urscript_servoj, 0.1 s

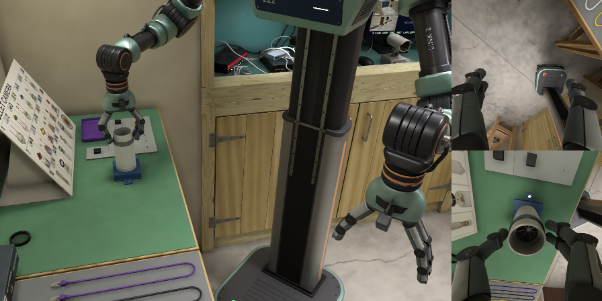R joints -16 41 108 39 -88 -140, 346 -402 969, 0 0 -100, -88 47 0, 60, tips 0 -39 145, 12 38 146, -12 38 146. L joints 18 27 97 29 -114 93, 489 382 1089, 0 0 -100, 0 -100 0, 126, tips 0 75 145, 12 -74 147, -12 -74 147. Torso joints 931. Base. Camera 1096 472 1627, -70 -48 -53, -58 82 3
servoj([-0.2769, 0.7104, 1.8861, 0.6779, -1.5352, -2.4453]) # right
rq_move(134) # right
set_thumb([0.000, -0.039, 0.145]) # right
set_index([0.012, 0.038, 0.146]) # right
set_middle([-0.012, 0.038, 0.146]) # right
servoj([0.3194, 0.4792, 1.6846, 0.5008, -1.9908, 1.6280]) # left
rq_move(0) # left
set_thumb([0.000, 0.075, 0.145]) # left
set_index([0.012, -0.074, 0.147]) # left
set_middle([-0.012, -0.074, 0.147]) # left
set_torso([0.931])
set_base([0.000, 0.000, 0.0000])

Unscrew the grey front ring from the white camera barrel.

servoj([-0.2757, 0.7111, 1.8844, 0.6793, -1.5361, -1.9290]) # right
rq_move(133) # right
set_index([0.012, 0.039, 0.146]) # right
set_base([0.000, 0.000, -0.0001])
